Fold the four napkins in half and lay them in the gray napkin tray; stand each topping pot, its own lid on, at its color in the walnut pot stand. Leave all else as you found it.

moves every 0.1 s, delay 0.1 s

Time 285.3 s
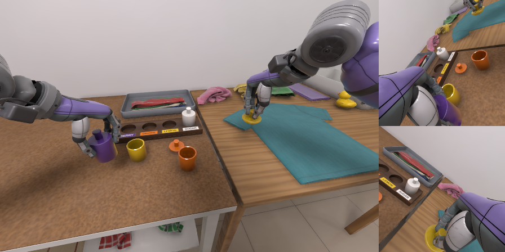C535 R543552348500600503476497597008t516534624i522557626m504556625r488551622e609530284 L448561327501600501451502413044t515488624i521430625m504427626r488434622e384528252 E489535

L494498529500490500500e510498517
L495497531500490500500e512497519
L495499531500491500500e513497519
L495499532501491501500e513498518
L496501532501491501500e514498518
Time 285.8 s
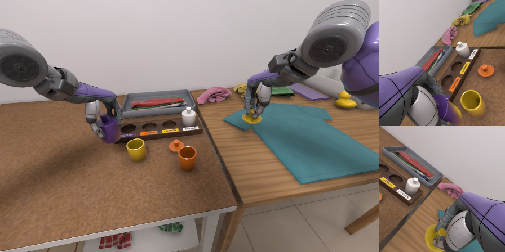C535 R543552348500600503476497597008t516534624i522557626m504556625r488551622e609530284 L445560343501600501467501406044t515488624i521430625m504427626r488434622e390527261 E489535

L498502533501491500500e516498519
L499503534501491500500
L499505532500492500500
L499507530500492500500
L500507527501493500500
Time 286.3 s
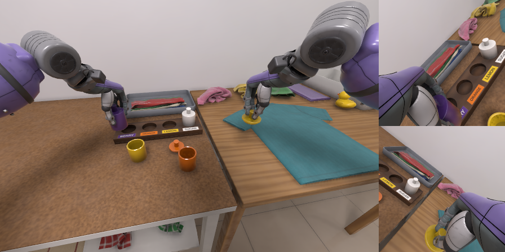C535 R543553348500600503476497597008t516534624i522557626m504556625r488551622e609530284 L444562361501600501482501402044t515488624i521430625m504427626r488434622e399526272 E489535

L500508524501494501500
L500509519501495501500
L500512514501496500500
L500514510500497500500
L500513508500498500500
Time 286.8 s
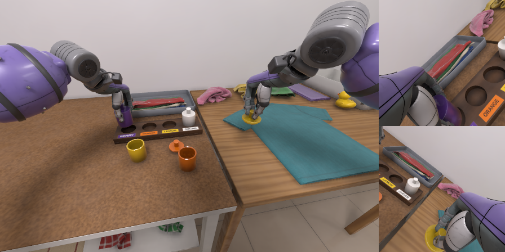C535 R543553348500600503476497597008t516534624i522557626m504556625r488551622e609530284 L444567372501600502492502400044t515488624i521430625m504427626r488434622e407528280 E489535

L500510506
L500506503
hold
hold
L500501499500499500500
L499504499
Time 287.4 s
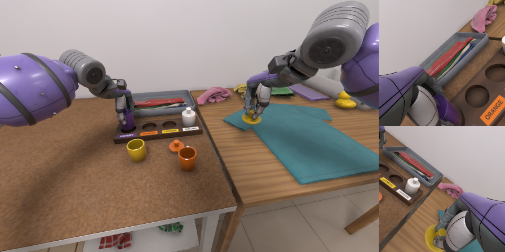C535 R543552348500600503476497597008t516534624i522557626m504556625r488551622e609530284 L444571374500600502493502400044t515488624i521430625m504427626r488434622e410531281 E489535

L499506499
L500505500
L500504500
L500504500e500499501
L500505500e500499501
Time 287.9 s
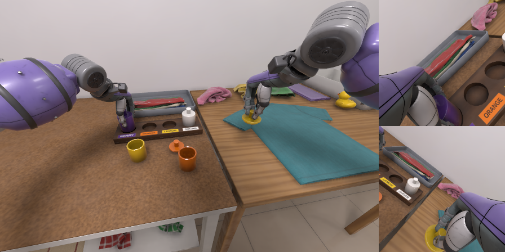C535 R543553348500600503476497597008t516534624i522557626m504556625r488551622e609530284 L444574374500600502494502400044t515488624i521430625m504427626r488434622e409532281 E489535

L500504500
L500504500i500509498m500506498r500501500
L500505500
L500505500
L500504500
